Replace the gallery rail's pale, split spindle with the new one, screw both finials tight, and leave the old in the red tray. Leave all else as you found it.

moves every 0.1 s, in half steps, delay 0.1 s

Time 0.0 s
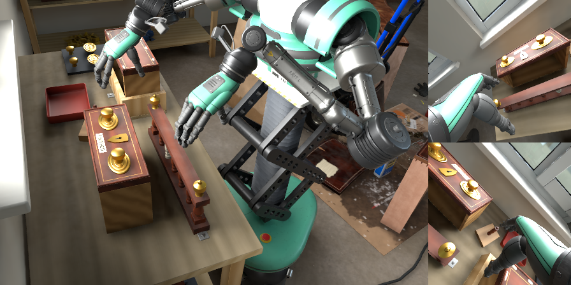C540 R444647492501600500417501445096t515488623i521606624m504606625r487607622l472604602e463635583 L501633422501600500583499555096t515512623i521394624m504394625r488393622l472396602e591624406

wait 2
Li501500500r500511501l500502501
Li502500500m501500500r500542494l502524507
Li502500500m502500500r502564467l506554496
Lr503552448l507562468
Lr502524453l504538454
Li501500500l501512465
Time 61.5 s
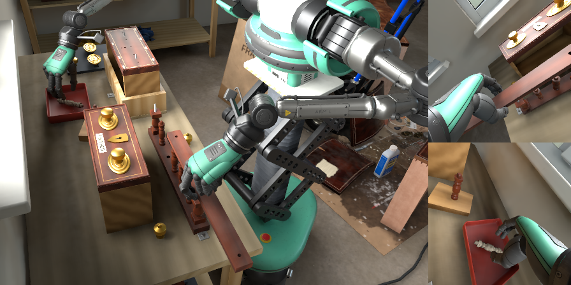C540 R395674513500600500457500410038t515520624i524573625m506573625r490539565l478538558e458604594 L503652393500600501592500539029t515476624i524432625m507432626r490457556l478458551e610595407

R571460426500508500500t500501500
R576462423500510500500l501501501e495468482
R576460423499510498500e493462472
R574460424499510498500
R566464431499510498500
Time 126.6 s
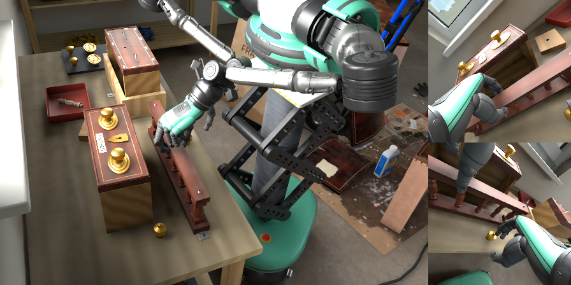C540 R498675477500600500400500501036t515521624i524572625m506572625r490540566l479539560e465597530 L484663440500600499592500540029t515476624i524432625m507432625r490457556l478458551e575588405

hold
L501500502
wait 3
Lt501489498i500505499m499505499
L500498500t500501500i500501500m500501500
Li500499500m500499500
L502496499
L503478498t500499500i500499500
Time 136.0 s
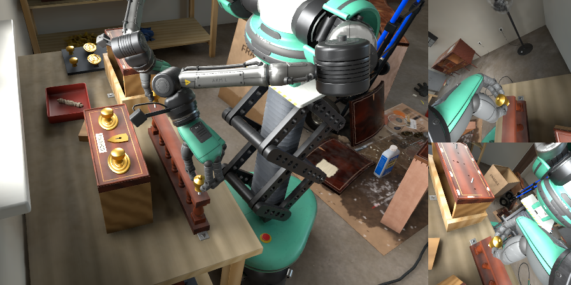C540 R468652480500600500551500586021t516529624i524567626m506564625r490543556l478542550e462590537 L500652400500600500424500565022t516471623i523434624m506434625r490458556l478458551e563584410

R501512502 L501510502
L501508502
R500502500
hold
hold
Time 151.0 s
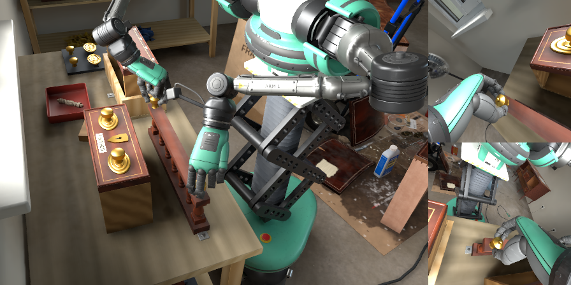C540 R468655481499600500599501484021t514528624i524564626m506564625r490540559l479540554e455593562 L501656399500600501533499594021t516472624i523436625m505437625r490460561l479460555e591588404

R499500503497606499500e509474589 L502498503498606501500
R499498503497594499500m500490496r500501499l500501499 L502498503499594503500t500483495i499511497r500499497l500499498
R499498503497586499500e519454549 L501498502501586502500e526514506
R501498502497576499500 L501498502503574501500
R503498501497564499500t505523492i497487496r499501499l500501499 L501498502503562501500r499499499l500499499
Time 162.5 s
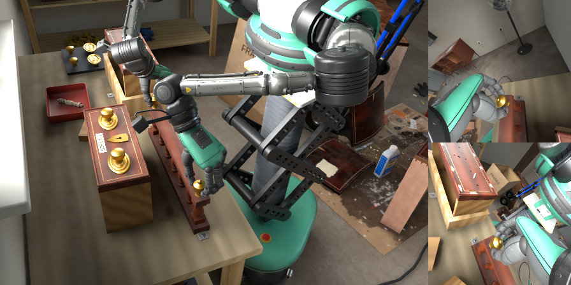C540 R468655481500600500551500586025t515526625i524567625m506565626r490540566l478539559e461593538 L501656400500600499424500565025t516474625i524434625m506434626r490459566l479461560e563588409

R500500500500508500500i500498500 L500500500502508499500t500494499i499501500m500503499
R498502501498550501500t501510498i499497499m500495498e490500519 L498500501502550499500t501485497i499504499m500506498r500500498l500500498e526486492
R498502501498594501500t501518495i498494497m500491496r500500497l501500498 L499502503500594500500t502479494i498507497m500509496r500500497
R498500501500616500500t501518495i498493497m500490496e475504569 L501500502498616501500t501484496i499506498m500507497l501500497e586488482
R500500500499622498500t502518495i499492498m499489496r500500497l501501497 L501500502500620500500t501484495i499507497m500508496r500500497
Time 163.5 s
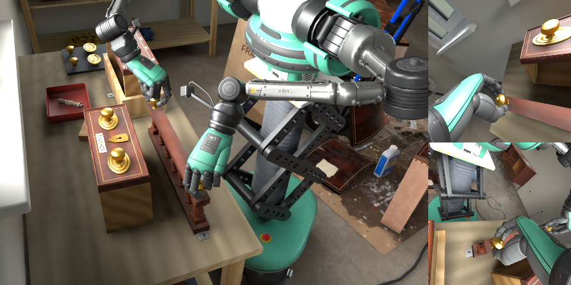C540 R468656481499600501591502460021t515528624i524565625m506564625r490540560l479540555e455592568 L501656400501600501556499583021t516471624i524435625m505435625r490459560l479460555e597590404

R498498501496594497500t502520494r500501497l500501498 L501498502501592502500
R500498500497584499500 L499498503501584502500m500512495l500499498
R500496500497572499500e518450524 L498498501501572502500
R500496500497560499500r499501499l500501498 L498498501501560502500r499499499
R502496499497556499500e525430491 L498498501501556502500
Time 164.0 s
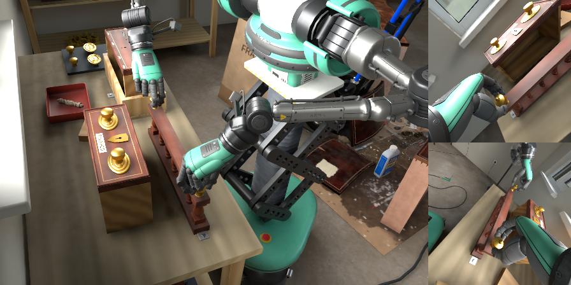C540 R467656481499600500531500405021t516528624i524565625m506564625r490541557l478541552e458581583 L501656400500600499599500514021t515471624i524436625m505435625r490459557l478459552e608595406

R502496499499556498500t500516495i498493498m500490496r499501499e526430481 L501498502500556500500
R503498501501556497500t501517495r500502499e516458484 L501498502500556500500
R503498501500556500500t501520494i498492498m500489496e498504497 L499498503502556499500t501483495i499508498m501510496r500499499l500499499
R500498500500558500500t502518495i499493498e484534504 L499498503500558500500t500485496i499507498m501509497
R500498500498560501500t503519494i499492498m500488495e480544497 L499498503500558500500t500486496i499506498m501508497
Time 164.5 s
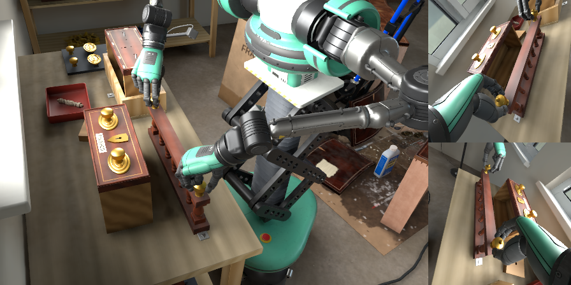C540 R468656481500600501480500402021t514528624i524565625m506565626r490543556l478542551e462570581 L501656400500600500593500463021t515472624i524436625m505436625r490458556l478459551e603595405

R498498501500576500500t503521494i499491498e478546478 L501498502500574500500t501483495i499507498m500509496
R500498500499600498500 L501500502499598498500t501480494m500510496
R500498500499616498500m499487495 L500500500499614498500t502479494i499508498e387498499
R500498500500620500500t503521493 L500500500500620500500
R498500501500622500500 L501500502500622500500m499510496
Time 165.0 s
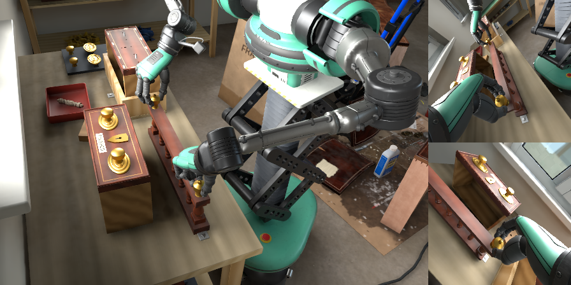C540 R467656481501600499416500445021t514528624i524564625m507564626r490543556l478542551e458577571 L501656400500600500540500408021t515473624i524437625m507436625r490457556l478458551e584595403

R498500501502622499500e519500386 L499500503499622498500e391500527
R499500503502622499500 L499500503499620498500
R501500502502622499500t504521494i498493498m500489496e526506412 L499500503499620498500t500480494m500509496e425492530
R501498502502586499500t502510498i499497499m500495498e526494440 L499500503498586497500t500490498i499504499m500504499
R501498502502532499500t500499500i501500500m500499500 L499498503498532497500t499500500i500500499m500499500
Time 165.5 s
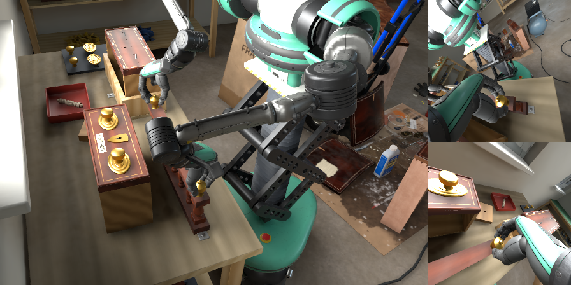C540 R467656481499600499414500551021t514527624i524563625m506564626r490543556l478542551e463578544 L501656400499600501435500424021t517473624i524437625m506437625r490457556l478458551e558595410

R501498502502474499500i500501500m500501500 L501498502497472499500t499501500i500499500
R501498502502426499500t500499500i500502500m500501500e492480539 L500500500497426499500t498501500i500498500m500498500e535502485
R503498501502402499500t500499500i500503500m500502500 L502500499499402498500t499501499i500498500m500497500
R503498501503396501500t500497500i500504500m500503500e485480575 L502498499500394500500t500503500i500497500m500496500
R501500502501394502500t501493499i500507500m500508499r500499502l500499501 L502500499500392500500t500506500i500493500m500492500r500501502l500501501
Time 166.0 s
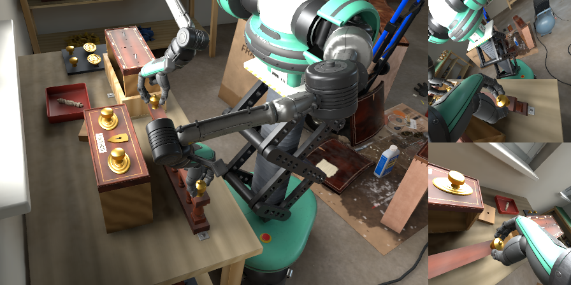C540 R467656481500600499403500523026t514524625i524566625m506566626r490543556l478542551e463574548 L500656400500600500460500408026t516476625i525434625m506435625r490457556l478458551e562595408

R502500503501394502500t501495499r500498506l501498505e486498597 L503498498500392500500t500506500i499494500r500502506l501502505e603496479
R502500503500396500500t501498500r500498505l500498504 L503498498500392500500t499502500r500501505l500502504
R501498502500396500500r500499507l501498506e493516602 L502498499498392501500r500501503l501501506
R500498500500400500500r500499505 L500498500499398503500i500499500r500502504
R498500501500408500500r500499504l501500504e505506566 L502498499499408503500t500499500l501501504
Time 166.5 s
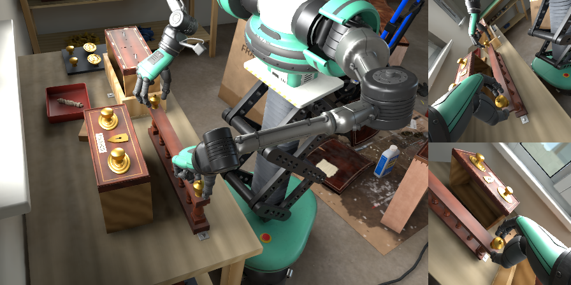C540 R467656481500600500420500440039t515519624i524573625m506573625r490541561l478540555e459574573 L501656400501600500546500411039t515481624i524428625m506427625r490459561l478460555e588595403

R498500501500416500500r500500502l500500502e509494541 L502500499501414502500l500500502
R498498501500426500500r500500501 L500500500501424502500r500500502l500500501
R497500499499434498500 L500498500499432503500
R495500498499438498500e486550519 L500498500498436501500r500499501
R497500499500434500500e477586515 L501498502500432500500r500499501
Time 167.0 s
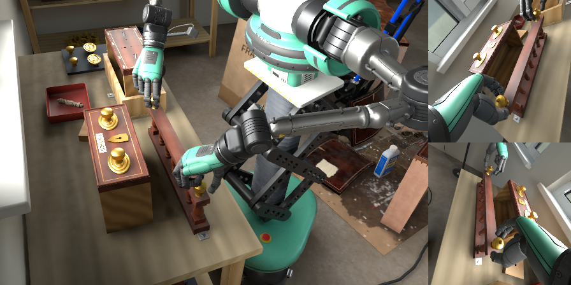C540 R468656481500600501493501400038t515520624i524573625m506574625r490540566l478539559e461575584 L501656400500600500597500476038t515480624i524427625m506427625r490461565l478461559e605596405

R497502502501428502500e478594506 L499500503502428499500
R497502502500424500500t500503500i499497500m500498500e482582489 L498500501500424500500t500497500i500502500m500503500
R498500501500416500500t500505500i499495500m500496500e489544485 L499500498500418500500t500495500i500504500m500505500e488510495
R500500500500412500500t500505500i500495500m500496500e487538445 L499498498500412500500t500495500m500505500
R503500496500434500500t500505500i500495500m500495500 L501500497500434500500t500495500i500504500m500505500
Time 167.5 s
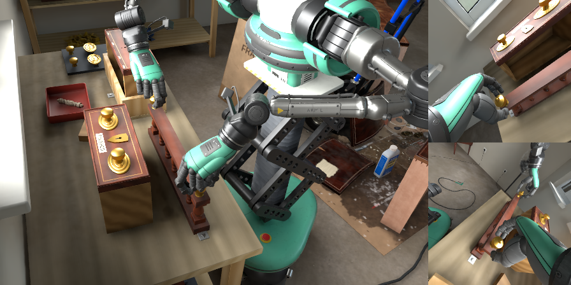C540 R467656481500600500550500414036t515521624i524571625m506573625r490540566l478539559e456595582 L501656400500600500594500535036t515479624i524428625m506428625r490460566l478461559e607597406

R502500499500470500500t500505500i500501500m500496500 L499498498498470501500t500496500i500504500m500501500
Rt500504500i500502500m500496500 Lt500496500i500504500
Rt500499500m501496500 Lt500501500i500504500
Rt500501500i500499500m501500500 Li500504500
Rt501509497i500495499m500497498r500500499l501500499 Lt500494499i500502500m500503499
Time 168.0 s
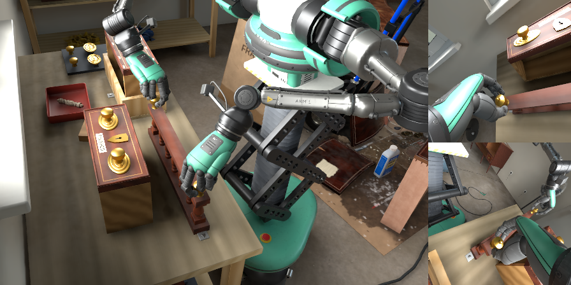C540 R467655481500600499579500439026t515527625i524569625m506567625r490540566l478539559e454598576 L501656400500600500574500568025t515473625i524434625m506432626r490460566l478461559e604597405

R500502500500512500500t501517495i499492498m499494497r500500497l501500497 L500500500502512499500t501488497i499504499m500506498r500500497l501500498
R500502500500546500500t502519495i499492498m499492497 L501500502502548499500t501485496i499505498m500507498
R500500500500578500500t501514496i499494498m500494498r500500497 L503500501500578500500r500500497l501499497
R502498499500586500500i499494499r500500497l501501497e512462546 L502500499498584501500t501486496i499506498m500507498r500500497
R502500499497580499500t501515496i499493499m500493498e513450536 L499500498499580503500t501485496i499507498m500508497r500500497l501500498
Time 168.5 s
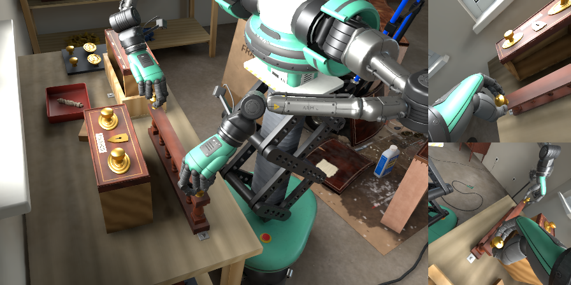C540 R467656481499600500556501417022t515530624i524567625m506565624r490540563l479539556e455597582 L501656400501600501591499541022t516471624i524435625m506433625r490460563l479460557e608598406

R502498499497576499500t502518494i499492498m500492497r500500497 L499500498501578502500t501483495i499508498m500509497r500500497l500500498
R502498499499576498500t503520493i499492497m500492497r500500497l500500498 L499500498500576500500t501480494i499508498m500509497r500500497l500500498
R502500499502576499500l500500498e502492499 L499500498500576500500t500480494l500500498e484498495
R502500499500576500500t504520494i498492498r500501498 L500500500500578500500r500499497l500499498
R499498498500584500500t504519494m500491497l500501499 L498500501500584500500l500499498
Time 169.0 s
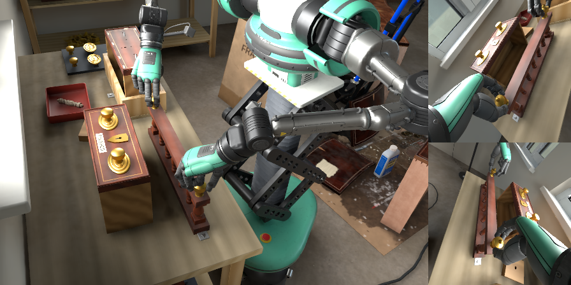C540 R468656482500600501488501401021t513530624i524566624m506566625r491540559l479540553e458588587 L501656400500600500596500471021t517471624i524436625m506434625r490460559l479460554e605599405

R499498498500592500500 L498500501500592500500e425496489
R499500498500600500500r499501499l500501499 L498500501500600500500
R499500498500606500500e494488403 L498500501499606498500t499480493r500499499l500499499
R499500498500608500500 L497500502499610498500
R497500499500610500500t505519494r500501499l500501499e506496389 L497500502499610498500e387496515
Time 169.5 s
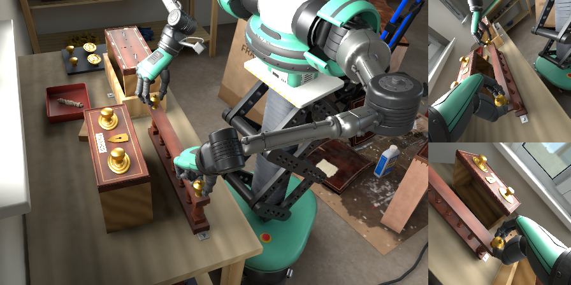C540 R468656482501600500417500445021t514530624i524566625m506566625r490541557l479541551e456587573 L501656400500600500541500409021t517471624i524436625m506434625r490459557l478459552e585599403

R497500499502610499500 L497500504499610498500t498480493r499498499
R497500499502610499500e523490398 L497500504499610498500
R498500501502610499500e536460404 L498502505498610497500
R499500503503604501500e547440416 L498500505498606497500
R499498503503570501500t509520494r500501499e536458445 L500500504498570497500t494480493
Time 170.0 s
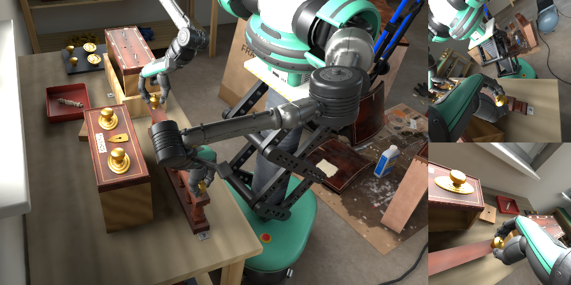C540 R468656481500600499408500540021t511529624i524565625m507565625r490542556l478542551e460583547 L501656400499600501445500416020t520471624i524436625m506436625r490457556l478458551e560598408

R497498499502530499500t512520494 L500500504498528497500t491480493
hold
R497498499 Lt489481493
Rt511516496i499493498m499494498 L498500505499502498500t493485496i499506498m500505498
Rt504506499i499497499m500498499 L498498505t496494498i500502499m500502499
R497496499t499500500i500501500m500501500 Lt500501500i500499500m500499500
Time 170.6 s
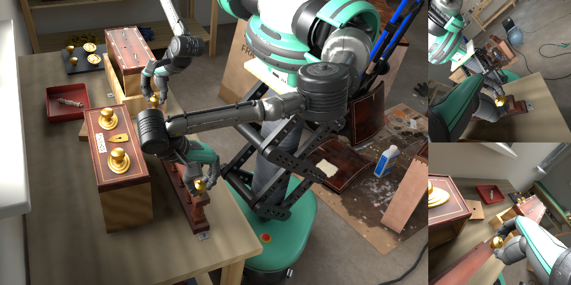C540 R468656482499600500425500566020t509530623i524565625m507564625r490543556l478542550e464578540 L501656400500600501423500437019t522471624i524436625m506436625r490457556l478458551e556598410

Rt500499500i500501500 Lt500501500i500499500
R498496501t500499500i500502500m500502500 L499496503t499501500i500498500m500498500
R500482500t501498500i500503500m500502500e507480501 L501482502t499501500i500498500m500497500e499482503
R501464502t502495500i500505500m500505500r500499501l500500501e515462503 L503464501t498504500i500495500m500494500r500501501l500500501e500466504
R507454505t505489500i500510500m500510500r500498504l500498503e516460507 L508454502t495511500i500490500m500490500r500502504l501502503e506460503
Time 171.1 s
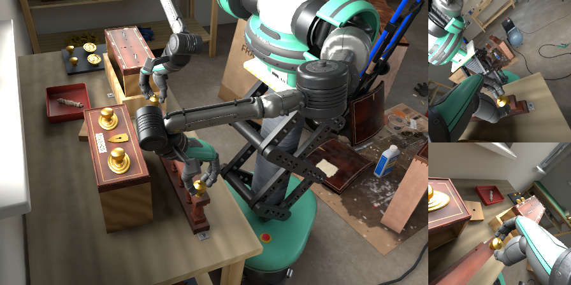C540 R467653481499600500425500567027t508526624i524569625m506567625r490543556l478542550e465576540 L501654400500600501422500437026t522474624i524433625m505433625r490457556l478458551e556596410

R518454508t505490500i500507500r500497505l501497504e518460508 L516452507t494510500r500501503l501503504e514460501
R532446512t504494500i500505500r500499506l500499504e524452510 L530444513t495506500r500501506l500501504e535454497
R544436517l500499503e525448516 L544436517m501497500l500501502e552450491
R547438519r500500502l500500502e532444516 L549438518r500500502l500500502e553452493
R542446518t501500500m500501500r500500502l500500502e531450515 L544448517t499500500i499499500r500500502e545458498
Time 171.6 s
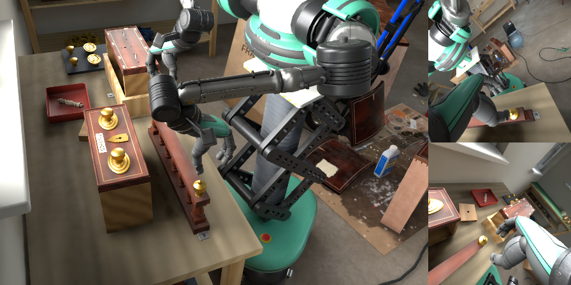C540 R474639484499600500425500567046t514516624i524577625m506577625r490541562l478540556e470563543 L508639403500600500422500437045t516484624i524423625m506423625r490459562l478460556e563584410

R526468510r500500502l501500502e518472508 L526468510r500500502l501500502e526474501
Rr500500502
Rr500500502l500500502 Lr500500502l500500502
R497500499l500500502 L497502499l500500502
hold
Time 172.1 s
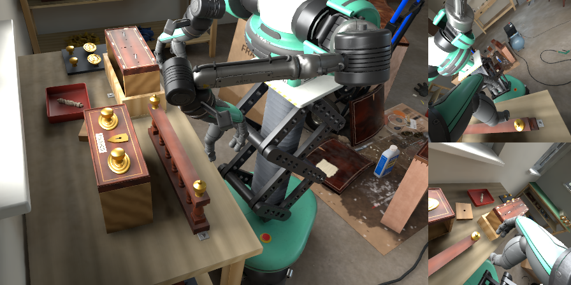C540 R479633486499600500425500567046t515516624i524577625m506577625r490540565l478539558e475557545 L512633405500600500422500437046t515484624i523423625m506422625r490459565l478460558e570578409

Lr500501501
hold
hold
hold
hold
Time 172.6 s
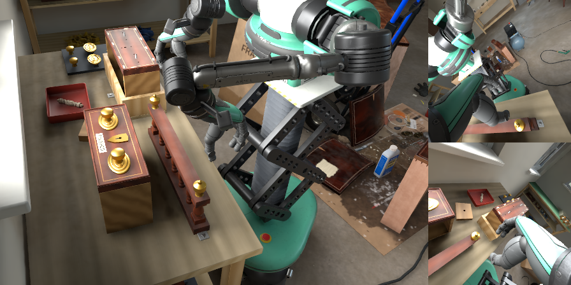C540 R479633486500600500425500567046t515516624i524577625m506577625r490540566l478539559e475557545 L512633405500600500422500437046t515484624i523423625m506422625r490460566l478460560e570578409

hold
hold
hold
R500500500
hold
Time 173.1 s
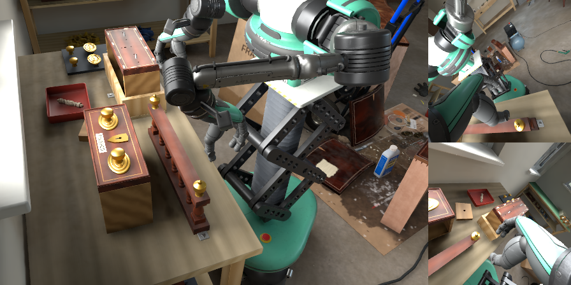C540 R479633486500600500425500567046t515516624i524577625m506577625r490540566l478539559e475557545 L512633405500600500422500437046t515484624i523423625m506422625r490460566l478460560e570578409

hold
hold
hold
hold
hold
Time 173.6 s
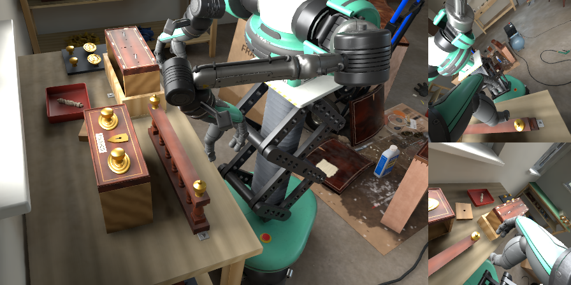C540 R479633486500600500425500567046t515516624i524577625m506577625r490540566l478539559e475557545 L512633405500600500422500437046t515484624i523423625m506422625r490460566l478460560e570578409

done
